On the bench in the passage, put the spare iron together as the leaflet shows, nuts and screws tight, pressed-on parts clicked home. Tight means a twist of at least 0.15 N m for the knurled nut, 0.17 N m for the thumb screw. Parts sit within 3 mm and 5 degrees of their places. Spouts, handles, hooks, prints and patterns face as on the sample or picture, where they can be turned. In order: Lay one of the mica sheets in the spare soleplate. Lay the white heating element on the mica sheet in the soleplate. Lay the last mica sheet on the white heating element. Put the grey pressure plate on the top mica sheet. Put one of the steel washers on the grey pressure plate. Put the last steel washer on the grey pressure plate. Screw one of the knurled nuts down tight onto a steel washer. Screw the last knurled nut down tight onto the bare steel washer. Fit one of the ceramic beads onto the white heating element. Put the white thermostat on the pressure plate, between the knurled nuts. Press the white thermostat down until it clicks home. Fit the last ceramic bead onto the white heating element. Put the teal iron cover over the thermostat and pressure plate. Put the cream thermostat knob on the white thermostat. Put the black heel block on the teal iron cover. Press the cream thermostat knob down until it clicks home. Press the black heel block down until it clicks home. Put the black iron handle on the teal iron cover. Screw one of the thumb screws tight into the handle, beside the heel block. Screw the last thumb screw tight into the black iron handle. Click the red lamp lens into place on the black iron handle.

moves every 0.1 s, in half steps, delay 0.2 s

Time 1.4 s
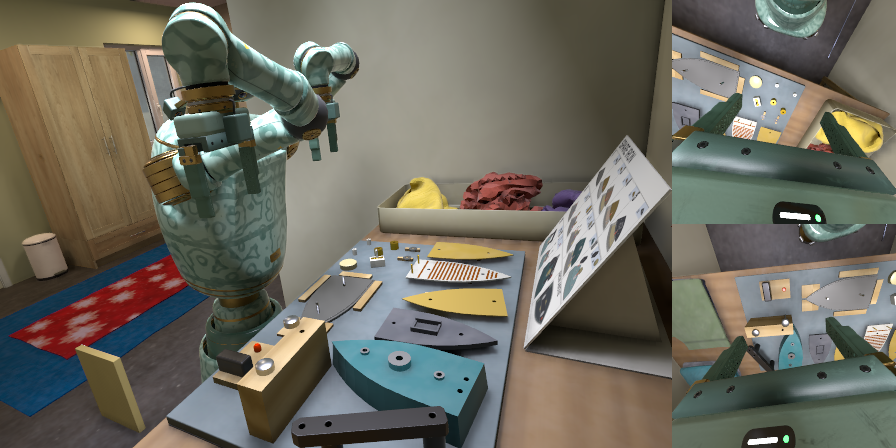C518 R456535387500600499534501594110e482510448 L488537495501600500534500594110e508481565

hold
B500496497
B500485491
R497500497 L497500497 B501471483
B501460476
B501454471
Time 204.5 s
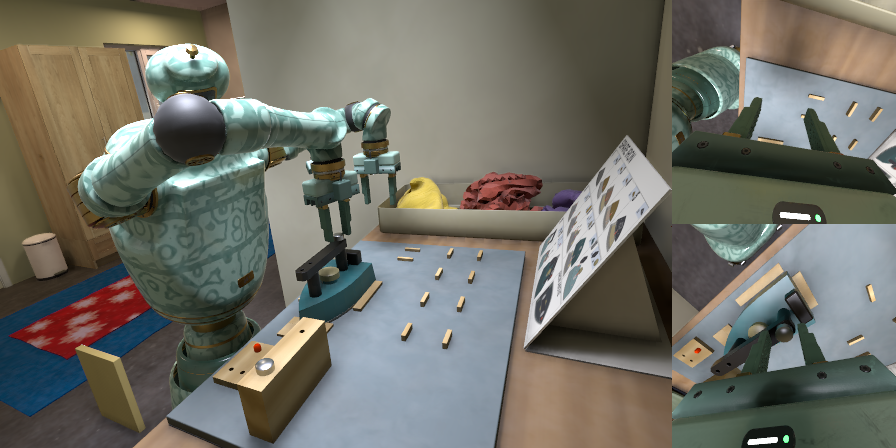C518 R491573441501600500570500571038e448507384 L519572494500600499588500453060e513521567

R499500502500390500500
R499498502498388499500
R498498499498412499500
R498500499499458502500
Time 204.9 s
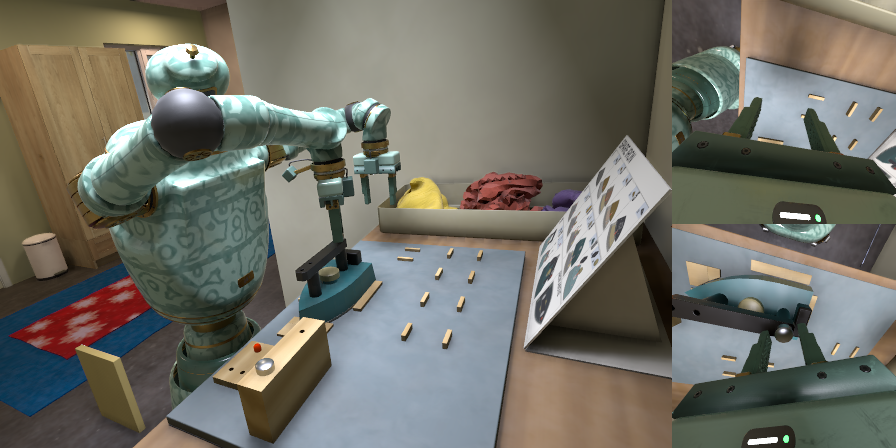C518 R491573441501600501493500600038e448505384 L519572494500600499588500453060e513521567

R499500502500490500477
R499500502500500500500
hold
hold
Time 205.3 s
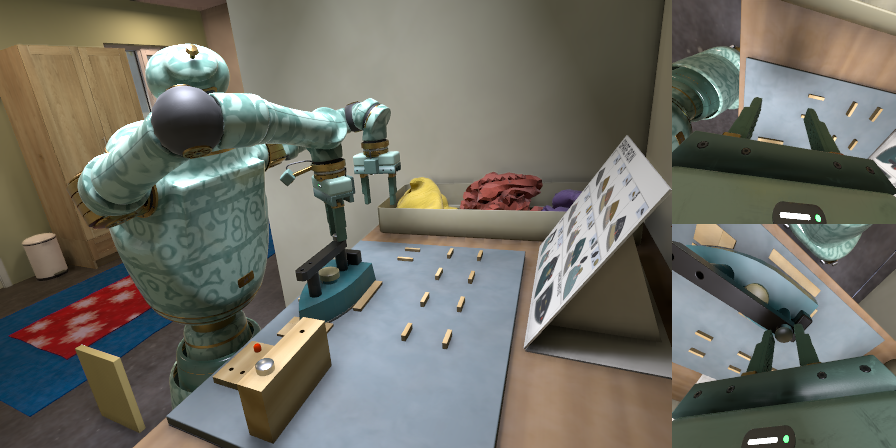C518 R491573441501600500464500593023e448504385 L519572494500600499588500453060e513521567

R498498499500528500500
R498498499500574500500
R498498499500606500490
R498498499500616500500
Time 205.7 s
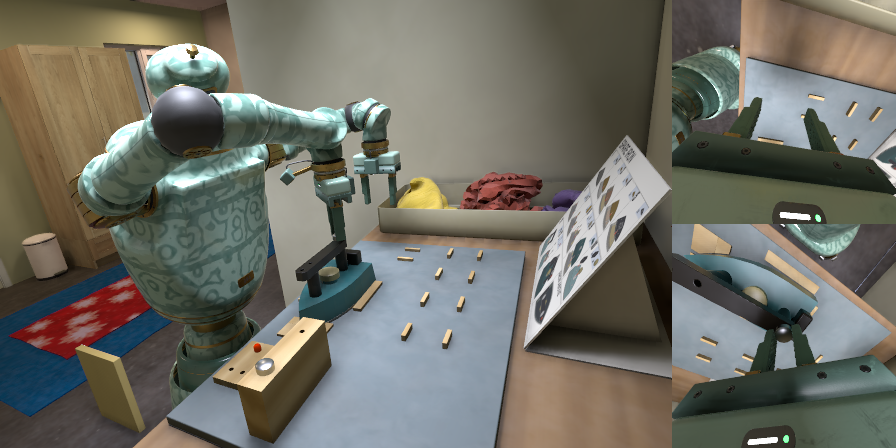C518 R491573441501600500472500596023e448504385 L519572494500600499588500453060e513521567

R498498499501618498500
R498498499501618498500e500516489
R496498499501618498500
R496498499501616498500
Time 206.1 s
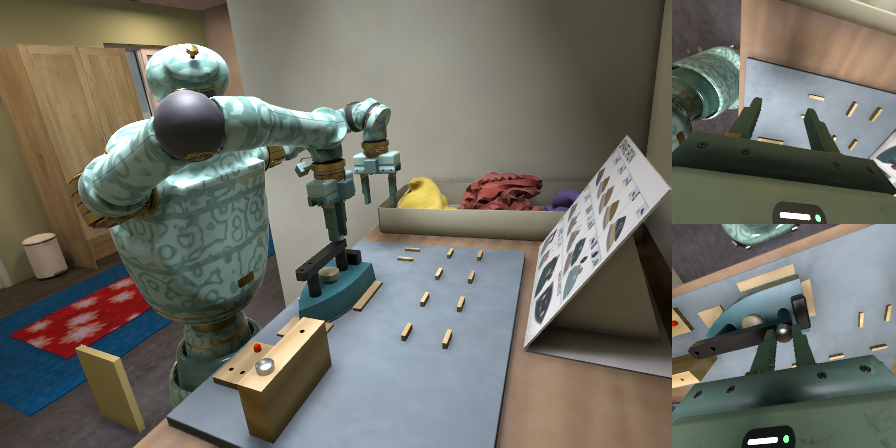C518 R491573441501600499562500578023e448506384 L519572494500600499588500453060e513521567

R496498499501616498500
R496498501501618498500
R497498501501618498500
R497498501501616498500
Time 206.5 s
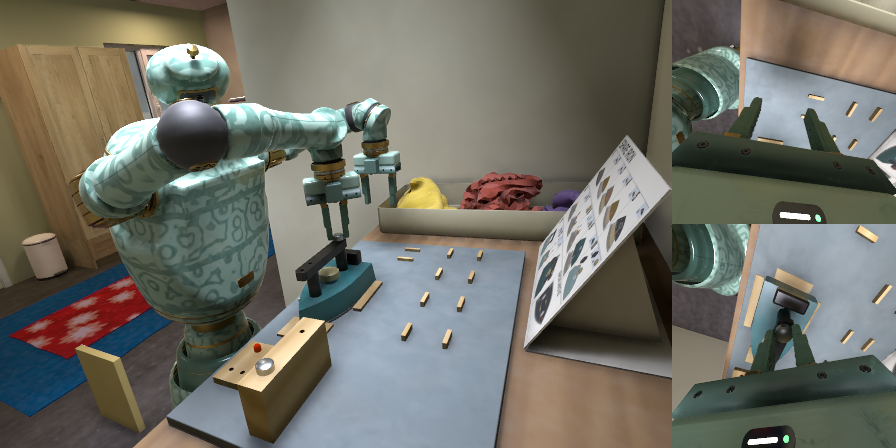C518 R491573441500600499600500501023e449509383 L519572494500600499588500453060e513521567

R496498501501616498500
R497498501501618498500
R497498501499618497500
R497498501499616497500
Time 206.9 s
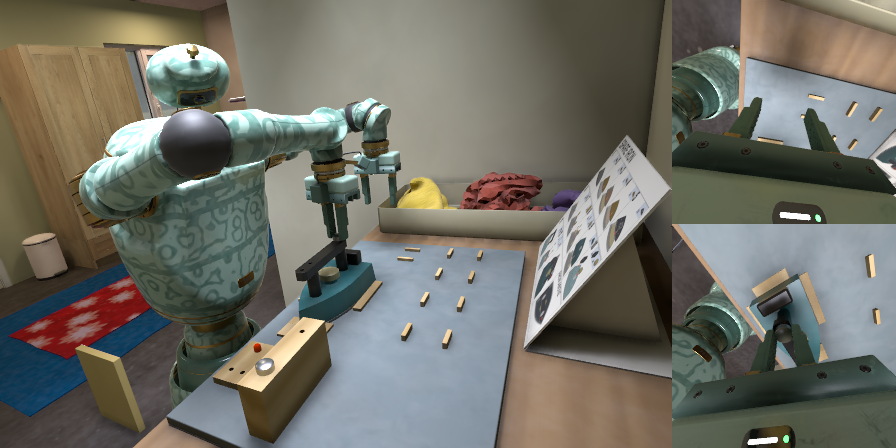C518 R491574441500600500564500423023e449512383 L519572494500600499588500453060e513521567

R497498501499618497500
R497498501499618497500
R497498501498618499500
R497498501500618500500e506526500
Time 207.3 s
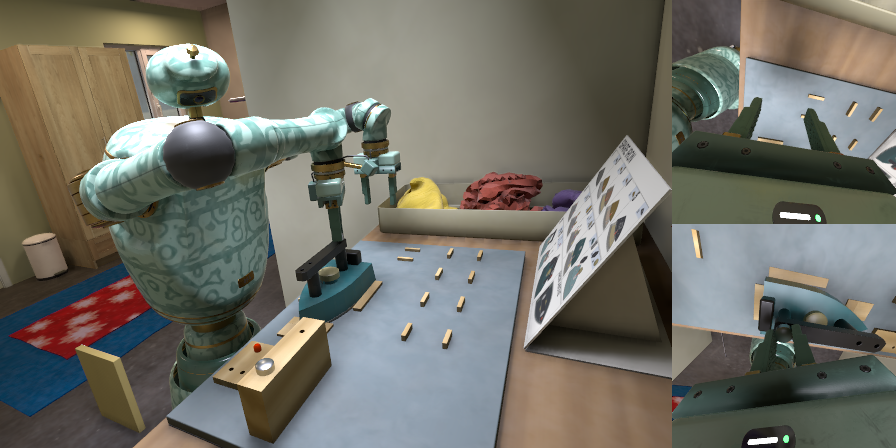C518 R491574441500600500481500402023e450515382 L519572494500600499588500453060e513521567

R499498502500616500500
R499498502500616500500
R499498502500618500500
R499498502500618500500
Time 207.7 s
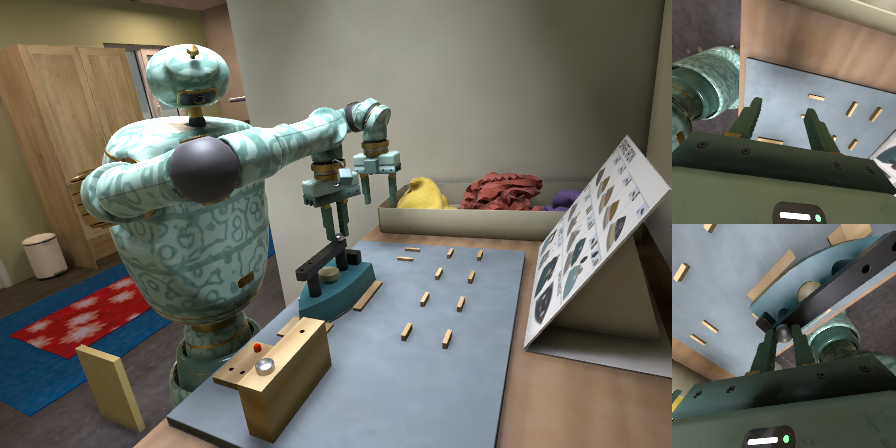C518 R491574441500600500412500453023e451521381 L519572494500600499588500453060e513521567

R500498500500618500500
R500498500500616500500
R500498500500590500500
R500498500500544500500
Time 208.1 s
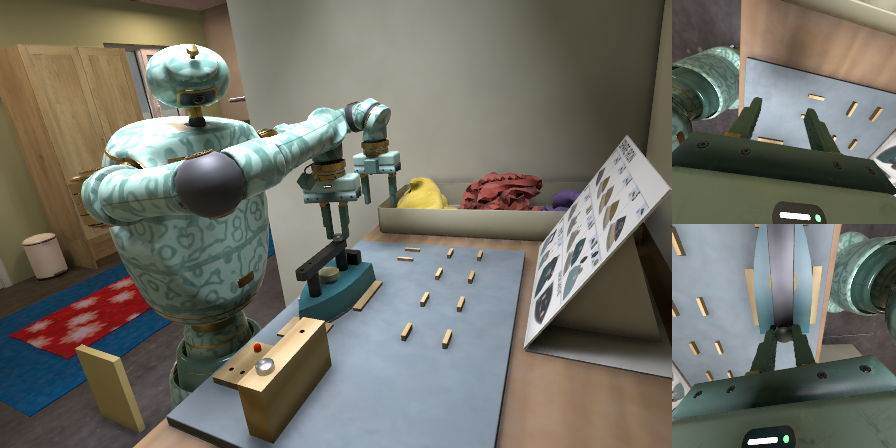C518 R491574441500600500408500540023e451526381 L519572494500600499588500453060e513521567

hold
hold
R498498499500534500500
R498498499500562500500
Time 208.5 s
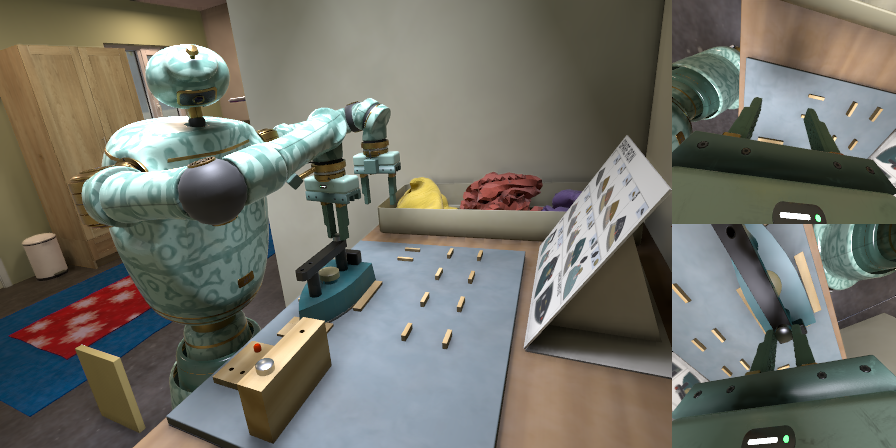C518 R491574441500600500424500565023e452528381 L519572494500600499588500453060e513521567

R498498499500546500500
R500498500501516498516
hold
hold
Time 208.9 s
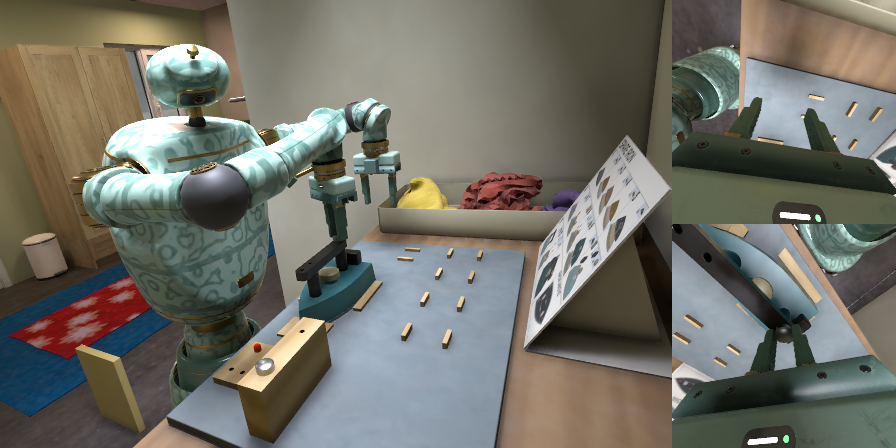C518 R491574441501600500448500585023e452530381 L519572494500600499588500453060e513521567

R497498501
R497498501500492500500
R497498501500452500500
R497500501499410502500
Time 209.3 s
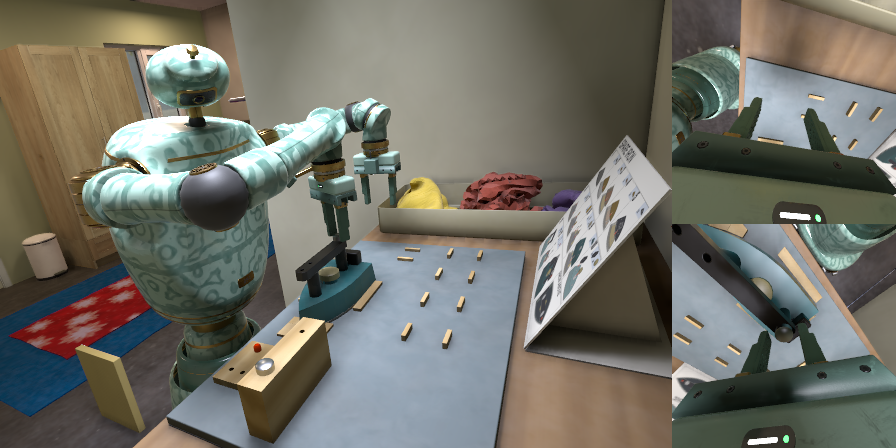C518 R491573441501600500447501585039e452531381 L519572494500600499588500453060e513521567

R498500499499392502500
R499498502500390500500
R499498502500388500500e496480499
R497500501500388500500
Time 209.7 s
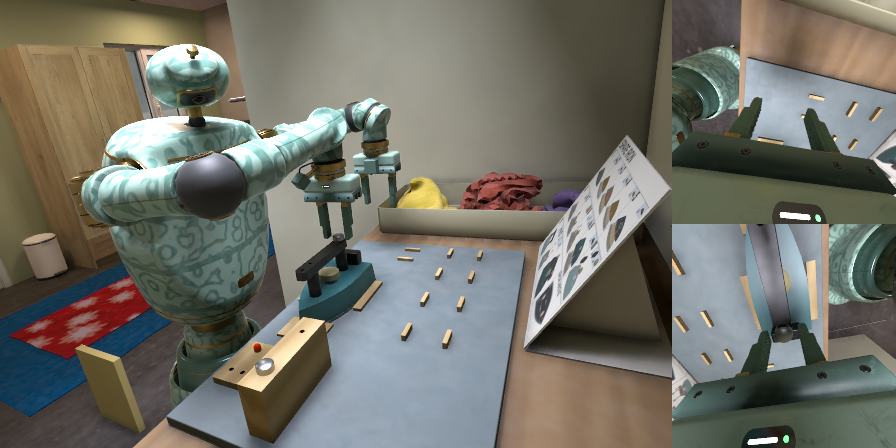C518 R491574441500600500406500534039e452526381 L519572494500600499588500453060e513521567

R498498499500388500500
R498498499498388499500
R498498499499388497500
R497500501500388500500
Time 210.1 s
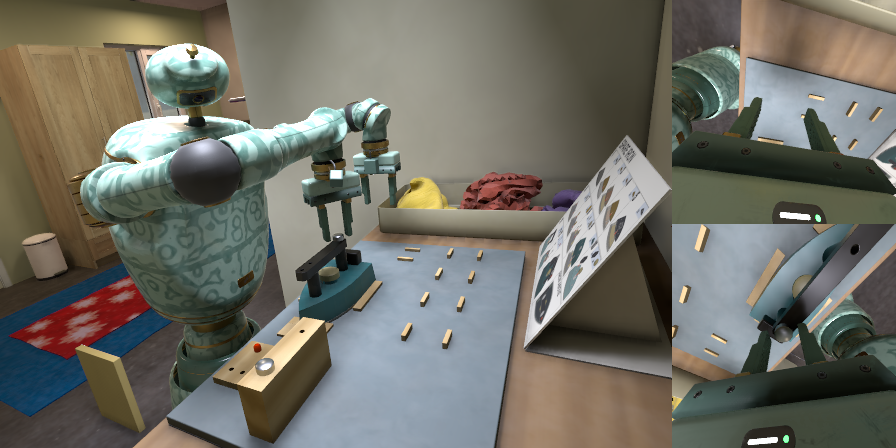C518 R491573441500600500412500452039e451521381 L519572494500600499588500453060e513521567

R498500499500390500500
R498498499500388500500
R498498499500388500500
R498498499500388500500
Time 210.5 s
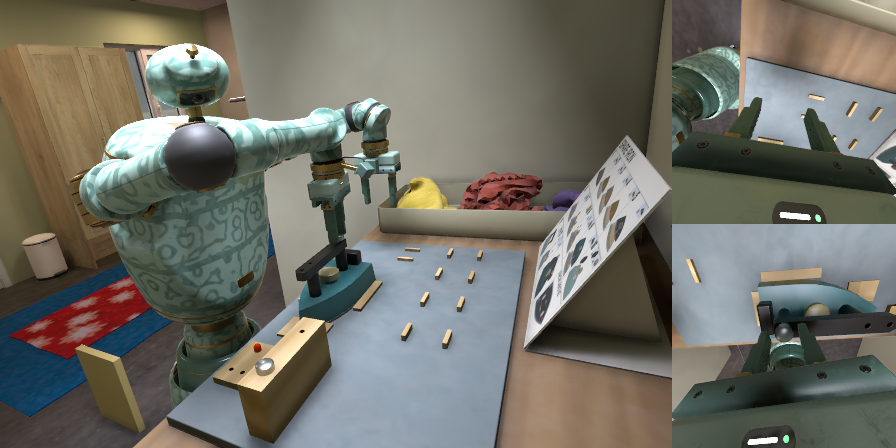C518 R491574441500600500478500403039e450516382 L519572494500600499588500453060e513521567

R498498499500388500500
R498498499500388500500
R500500500500390500500
R500500500498390499500
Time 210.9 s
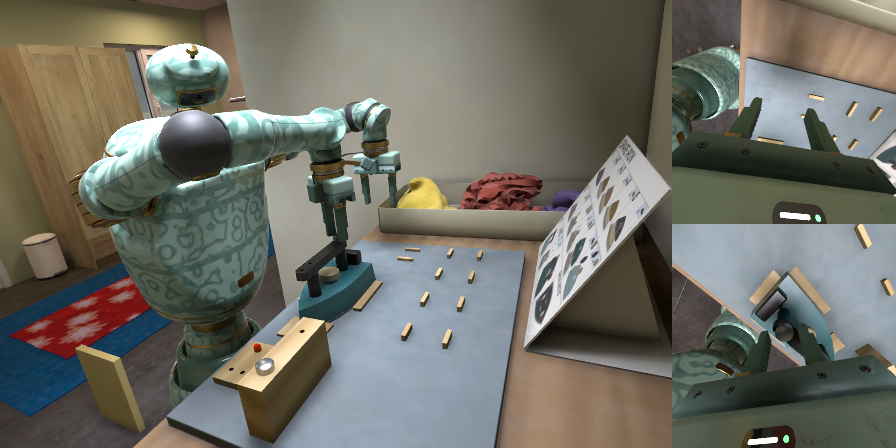C518 R491573441501600500559499419039e449512382 L519572494500600499588500453060e513521567

R500498500498388499500
R500498500500388500500e501494504
R500498500499388502500
R500500500500388500500
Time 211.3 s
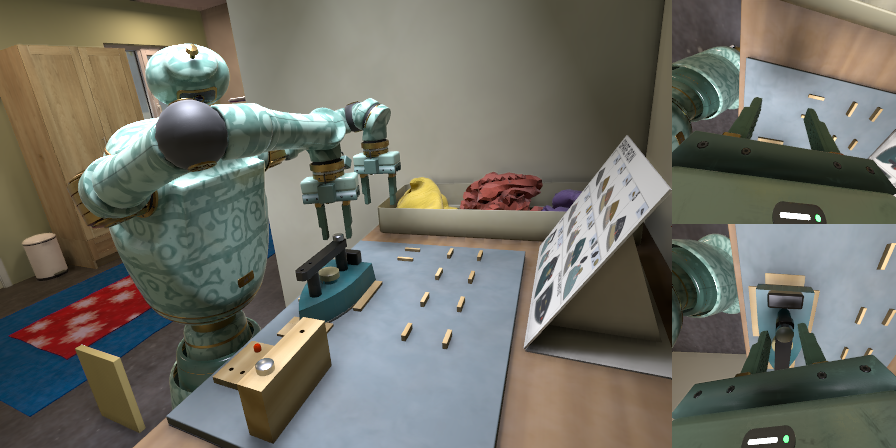C518 R491573441501600499600499490039e449509383 L519572494500600499588500453060e513521567

R500500500500388500500
R500500500500388500500
R500498500500388500500
R499498502498388499500
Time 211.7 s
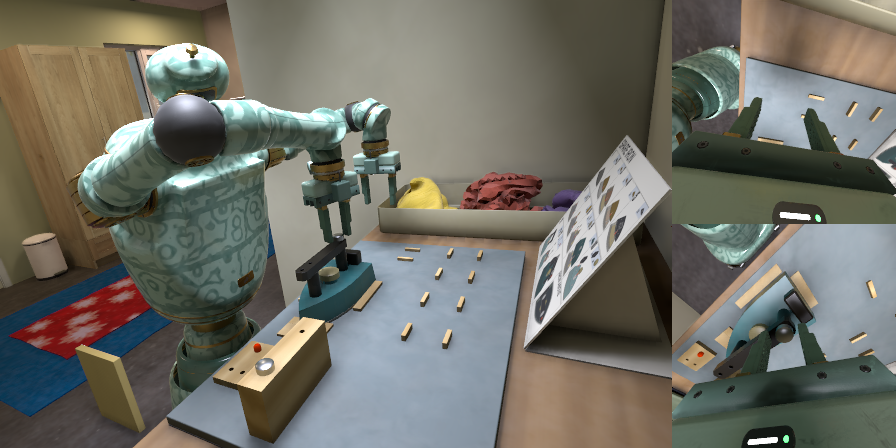C518 R491574441501600500580499560039e448507384 L519572494500600499588500453060e513521567

R499498502498390499500
R499500502499398502500
R500500500499436502500
R498498499500478500476
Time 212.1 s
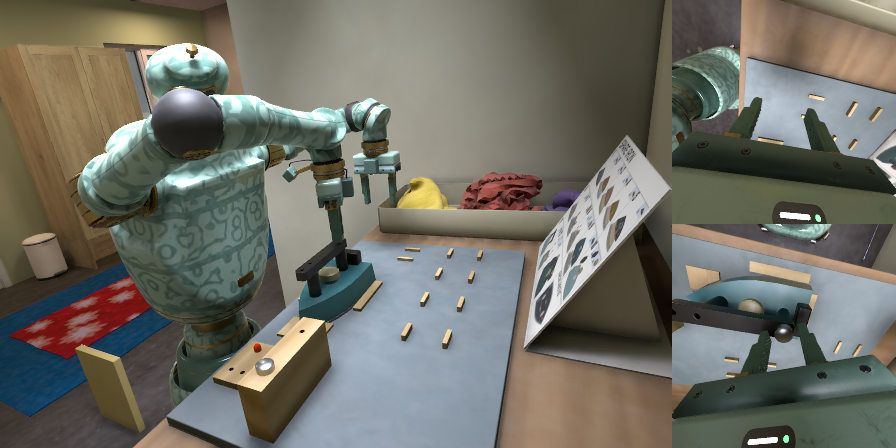C518 R491574441501600500498500600039e448505384 L519572494500600499588500453060e513521567

R497498501500496500500
hold
hold
R500498500500508500500
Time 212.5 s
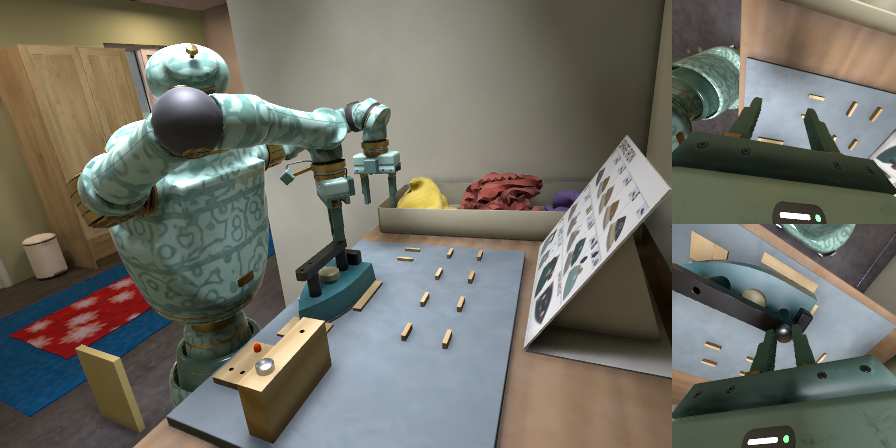C518 R491574441501600500479500598023e448505385 L519572494500600499588500453060e513521567

R500498500500550500500
R498498499500594500500
R498498499500614500500
R498498499500618500500
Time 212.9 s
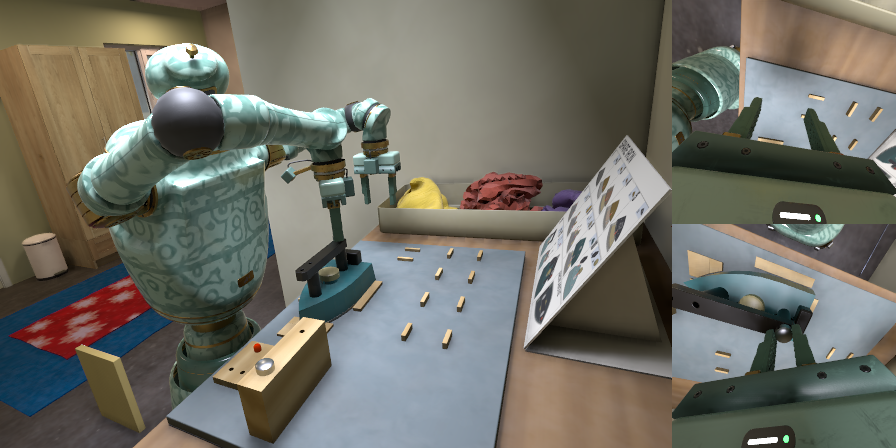C518 R491574441501600500504500600023e448505385 L519572494500600499588500453060e513521567

R498498499501618498500
R498498499501618498500e502514494
R498498499500616500500
R496498499501618498500
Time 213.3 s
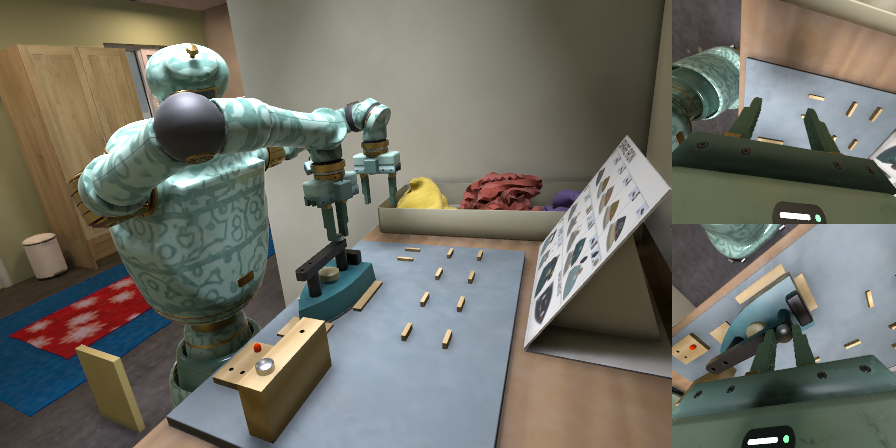C518 R491574441501600500580500560023e448506384 L519572494500600499588500453060e513521567

R496498499501618498500
R496500499500618500500
R496498501501618498500
R496498501501618498500
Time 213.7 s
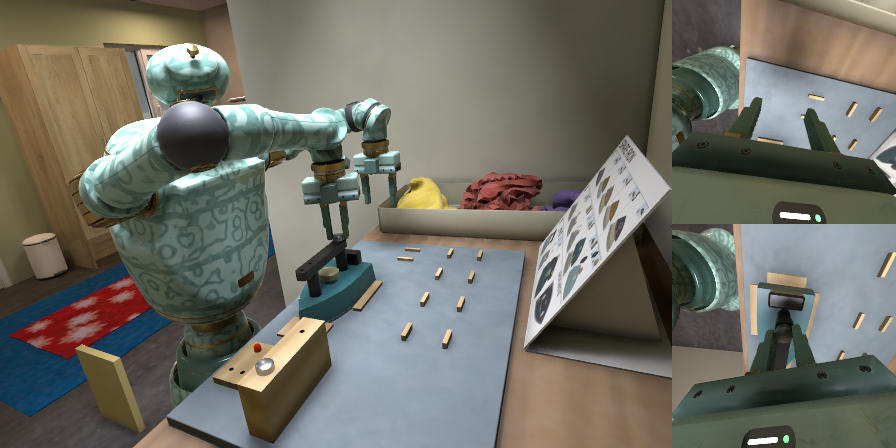C518 R491574441500600500597499476023e449509383 L519572495500600499588500453060e513521567

R496500501500616500500
R496500501500618500500
R496498501500618500500
R496498501500618500500e504524495
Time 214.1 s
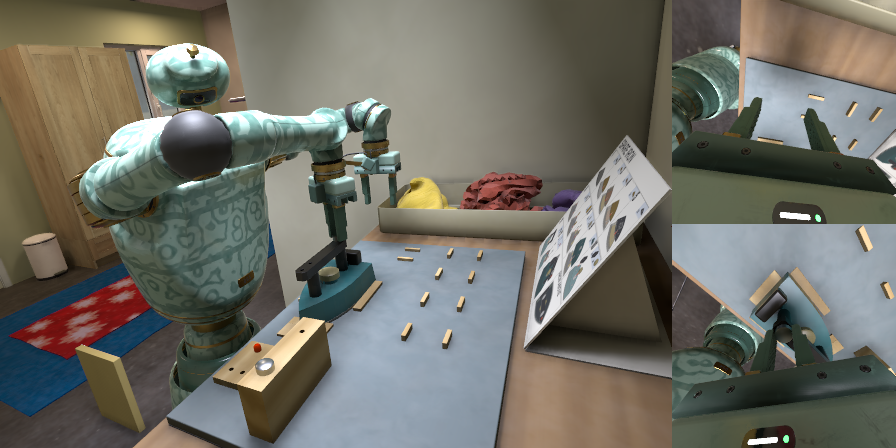C518 R491574441500600500542500409023e449512382 L519572494500600499588500453060e513521567

R497498503500616500500
R497498503500616500500
R497498503500616500500
R497498503500618500500
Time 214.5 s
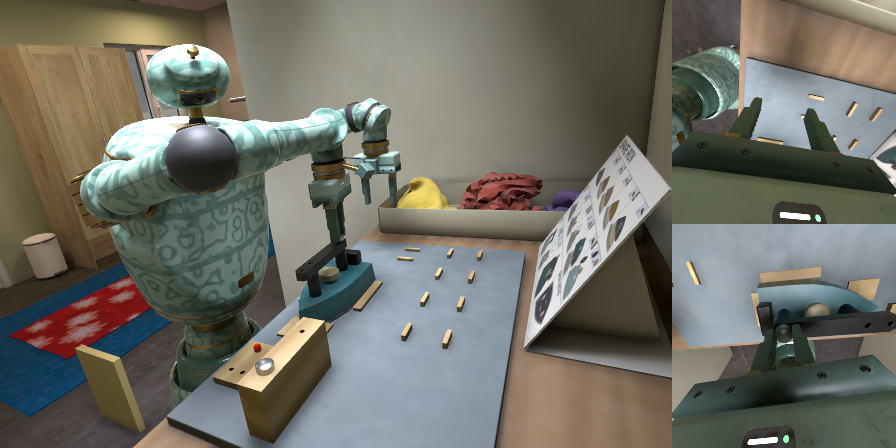C518 R491574441500600500456500410023e450517382 L519572494500600499588500453060e513521567

R497498503500618500500
R499498502500608500500
R499498502500568500500
R499498502500524500500
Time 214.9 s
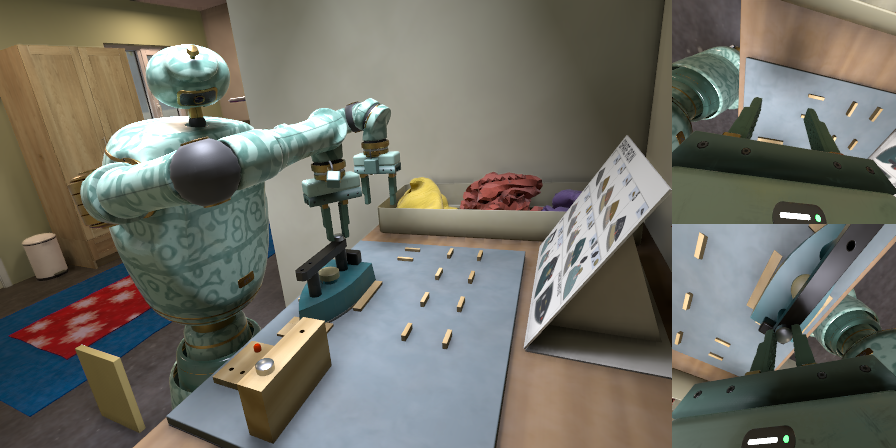C518 R491574441500600500403500477023e451521381 L519572494500600499588500453060e513521567

hold
hold
R499498502500536500500
R499498502500572500500
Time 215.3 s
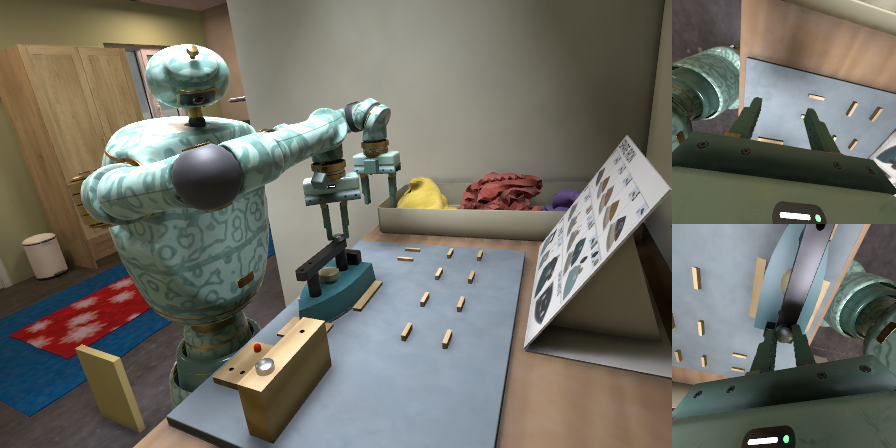C518 R491574441500600500400500498023e451523381 L519572494500600499588500453060e513521567

R499498502501584498500
R499498502501586498500
R499498502501586498500
R499498502501580498500
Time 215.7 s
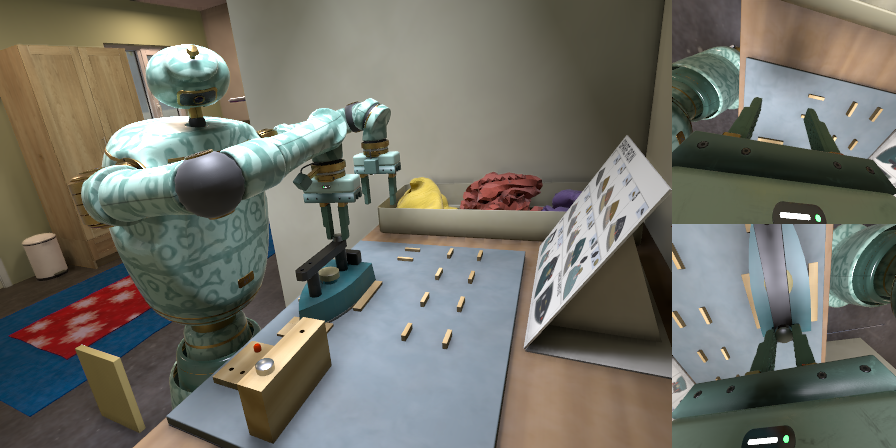C518 R491574441500600500412500547023e451526381 L519572494500600499588500453060e513521567

R499498502501550498500
R499498502501518498515
hold
hold
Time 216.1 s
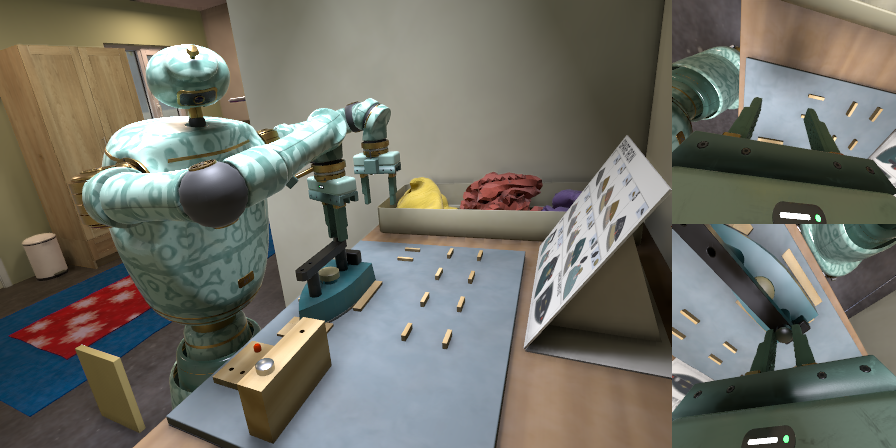C518 R491574441500600500442500582023e452529381 L519572494500600499588500453060e513521567

hold
R500500500500492500500
R498500499500452500500
R498498499500410500500
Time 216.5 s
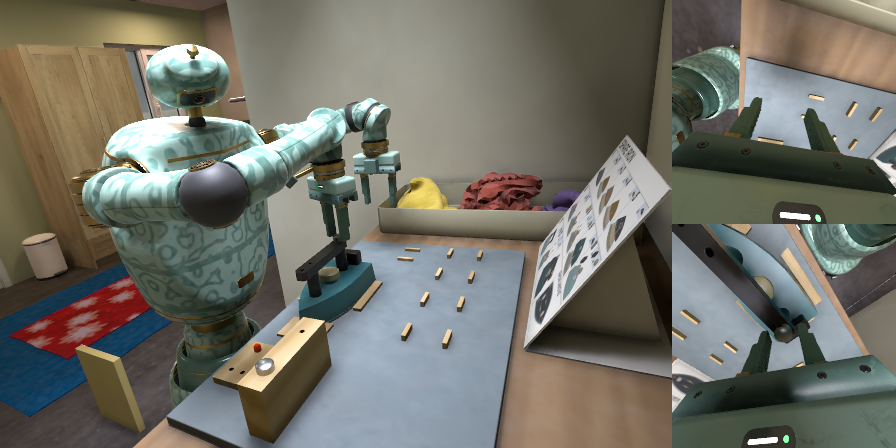C518 R491574441501600500442500581038e452529381 L519572494500600499588500453060e513521567

R498498499500392500500e496478499
R497498501500390500500
R499498502498388499500
R497500501498388499500
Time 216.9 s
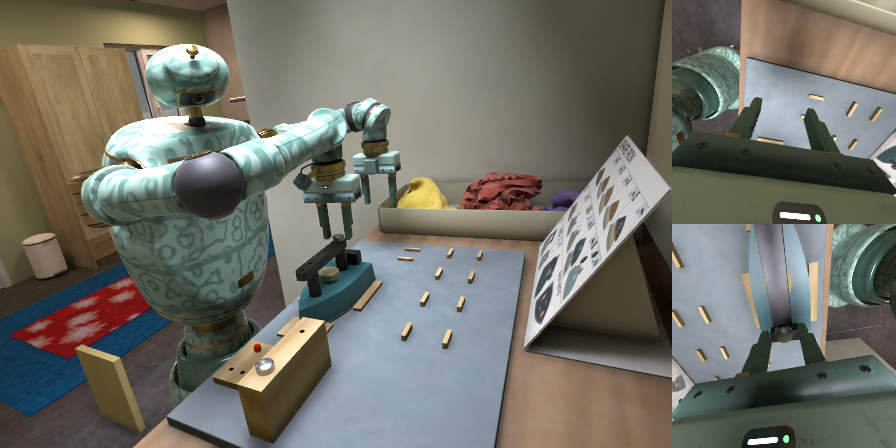C518 R491574441500600501404500528038e451526381 L519572494500600499588500453060e513521567

R497500501500388500500
R498498499500388500500
R498498499500390500500
R498498499500390500500
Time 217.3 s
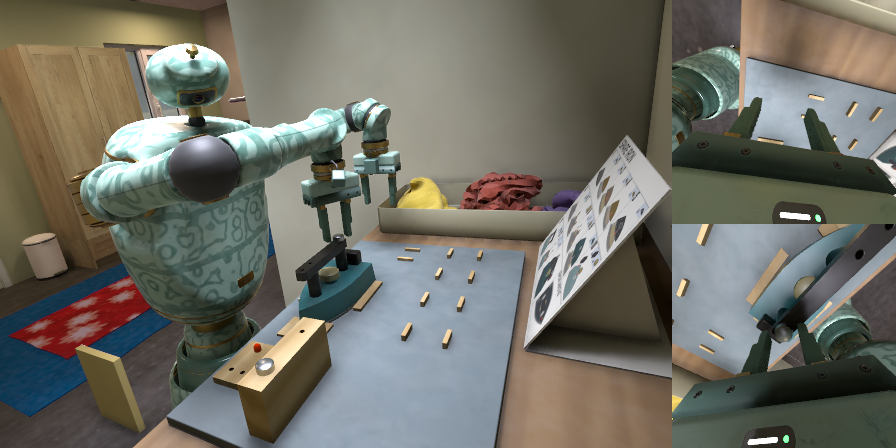C518 R491574441500600500415500447038e451520381 L519572494500600499588500453060e513521567

R498498499500388500500
R498498499500388500500
R498500499500388500500
R498500499500388500500
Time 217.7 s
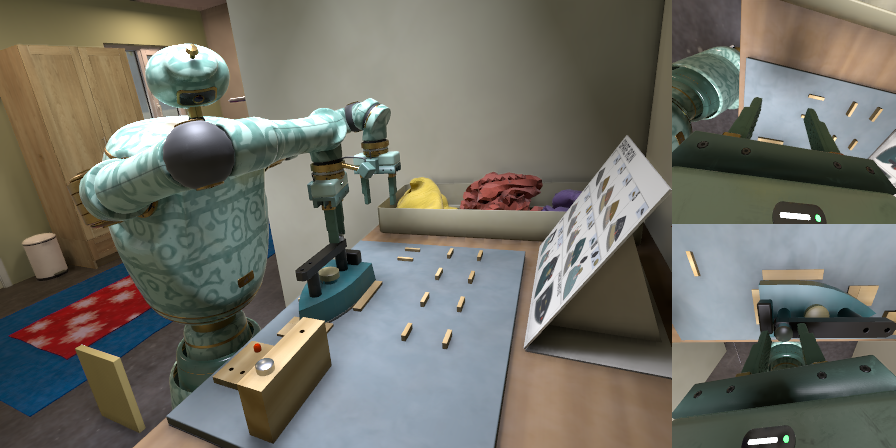C518 R491574441500600500484500401038e450515382 L519572494500600499588500453060e513521567

R500498500498388499500
R500498500500388500500e499494502
R498498499500388500500
R501500498500388500500
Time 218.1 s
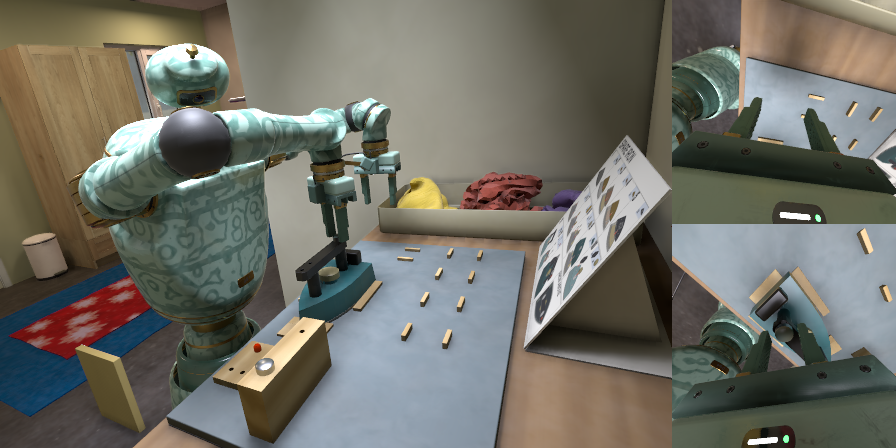C518 R491574441501600499563499423038e449511383 L519572494500600499588500453060e513521567

R501498498500388500500
R500498500500388500500
R500500500500390500500
R499500502500390500500
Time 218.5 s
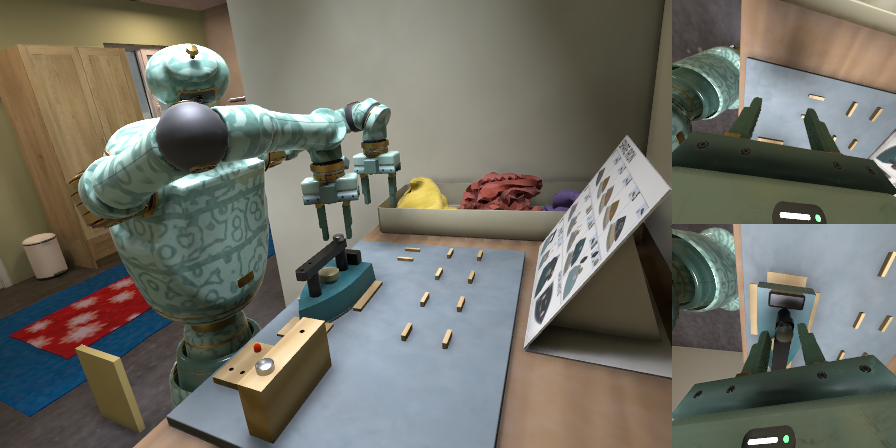C518 R491574441501600500600499497038e449509383 L519572494500600499588500453060e513521567

R499498502500388500500
R500498500498388499500
R500498500498388499500
R499500502499388502500
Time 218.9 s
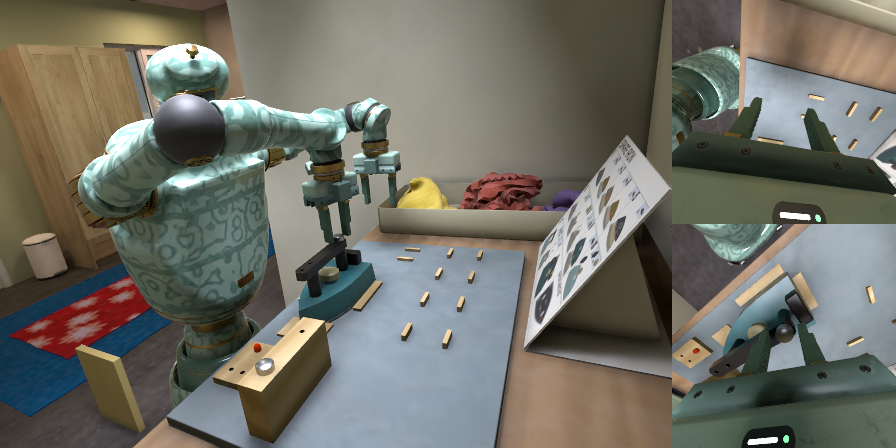C518 R491574441501600500569499573038e448507383 L519572494500600499588500453060e513521567

R499500502499388502500
R499498502500396500500
R499498502500436500500
R498498499500476500477
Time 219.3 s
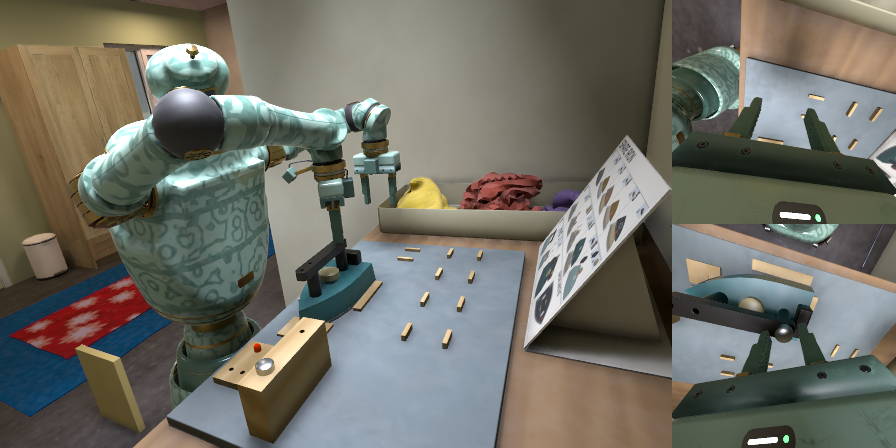C518 R491574441501600500501500600038e448505384 L519572494500600499588500453060e513521567

hold
hold
hold
R500500500500510500500
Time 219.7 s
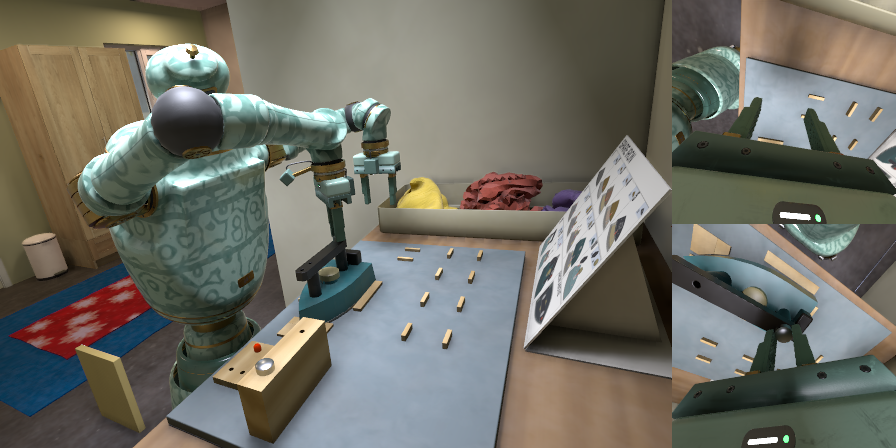C518 R491574441501600500472500596023e448504385 L519572494500600499588500453060e513521567

R500500500500550500500
R498500499500594500490
R498500499500614500500
R498500499500616500500
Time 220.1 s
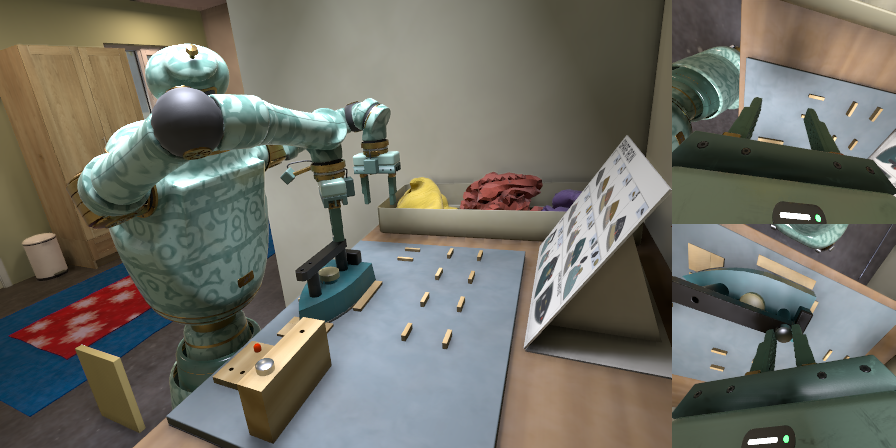C518 R491574441501600500499500600023e448505385 L519572494500600499588500453060e513521567

R498500499500616500500
R498500499500618500500
R496500499501618498500
R496500499501618498500
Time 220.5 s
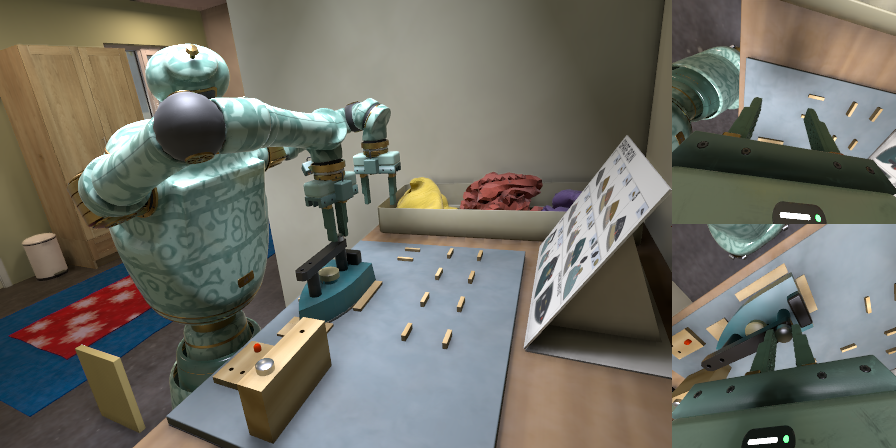C518 R491574441501600500576500565023e448506384 L519572494500600499588500453060e513521567

R496500499501618498500e501516492
R496500499501616498500
R496500501501618498500
R496500501501618498500
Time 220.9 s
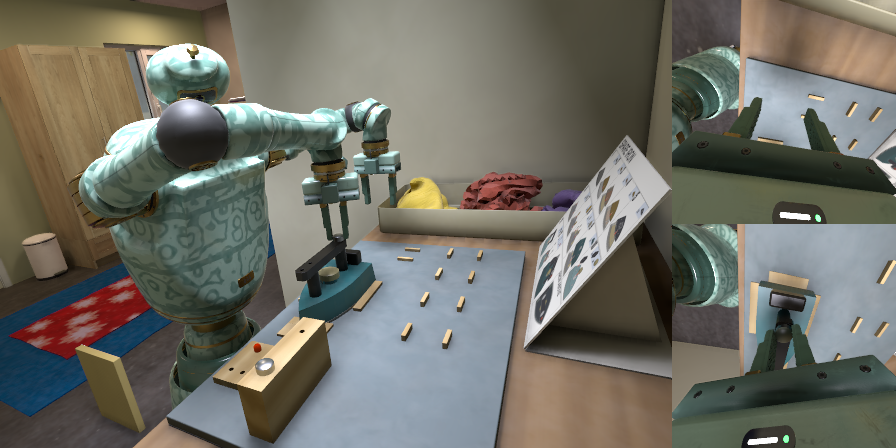C518 R491574441501600499598499482023e449509383 L519572495500600499588500453060e513521567

R496500501501618498500
R496500501501618498500
R496500501500618500500
R497500501500616500500
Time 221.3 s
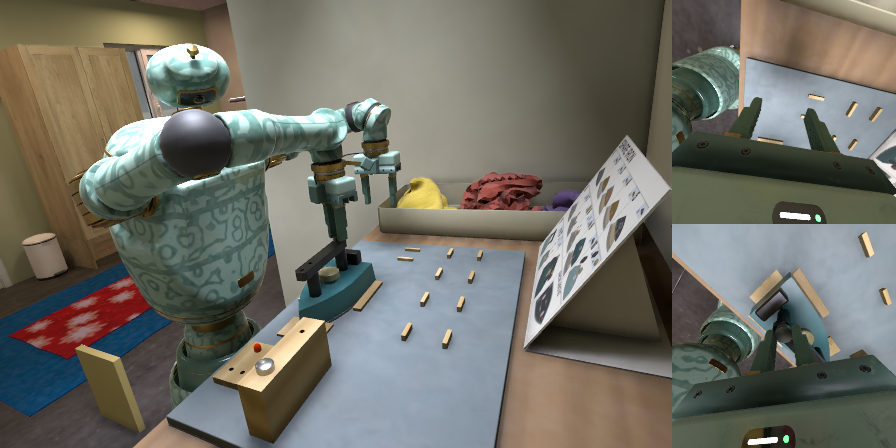C518 R491574441500600500547500412023e449512383 L519572494500600499588500453060e513521567

R497500503500616500500
R497500503500608500500
R497500503500568500500
R497500501500526500500e503514499
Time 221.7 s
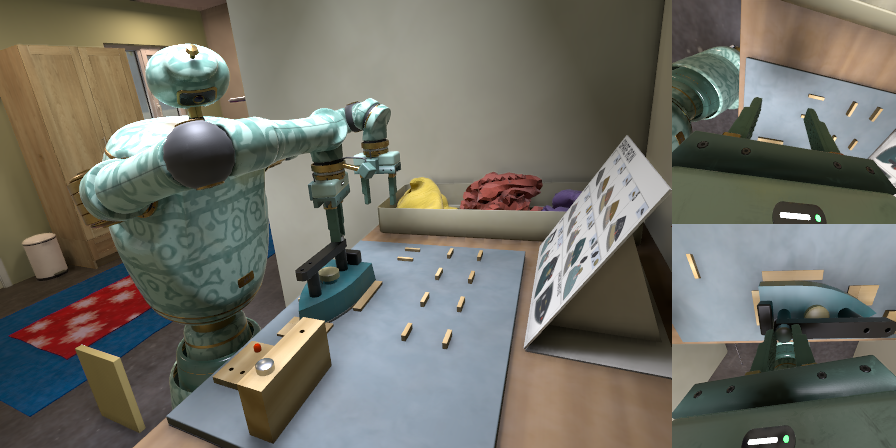C518 R491574441500600500472500404023e450515382 L519572494500600499588500453060e513521567

hold
hold
R497500503500540500500
R497500503500582500500
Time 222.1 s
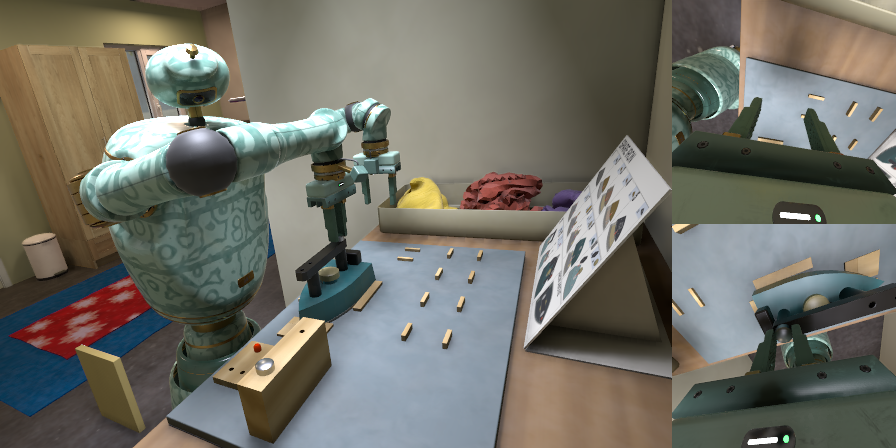C518 R491574441500600500444500417023e450518382 L519572494500600499588500453060e513521567

R497500503500598500500
R499500502500598500500
R499500502500598500500
R499500502500600500500
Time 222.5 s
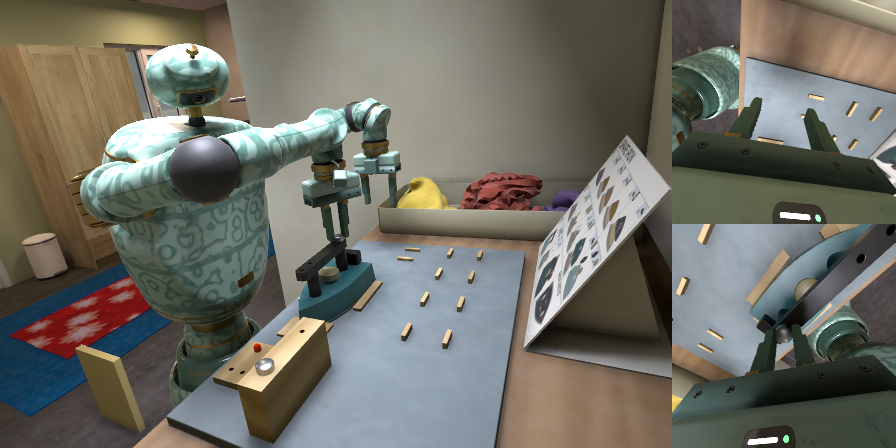C518 R491574441500600500407500462023e451520381 L519572494500600499588500453060e513521567

R499500502501600498500
R499500502501600498500
R499500502501600498500
R499500502501594498500
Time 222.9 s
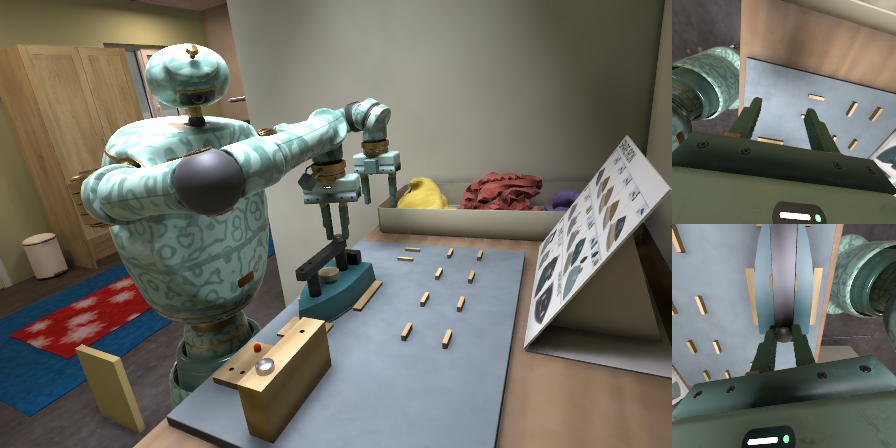C518 R491574441500600500407500536023e451525381 L519572494500600499588500453060e513521567

R499500502501558498500
R499500502501520498500
hold
hold
